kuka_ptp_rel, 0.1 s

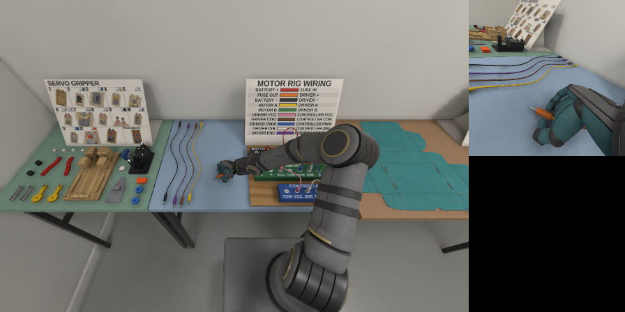R joints 26 51 43 117 -66 -7 48, 446 219 6, -23 42 -88, 90 44 -2, 12, tips 14 22 91, 14 56 92, 5 36 63. Torso joints 556. Base. Head 0 52. Camera 15 159 701, 62 0 -79, 0 -100 0

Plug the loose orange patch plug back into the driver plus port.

PTP_REL {A1 -0.64, A2 -0.12, A3 -0.84, A4 -0.24, A5 -0.57, A6 -0.80, A7 0.80}
GRIP(12.4)
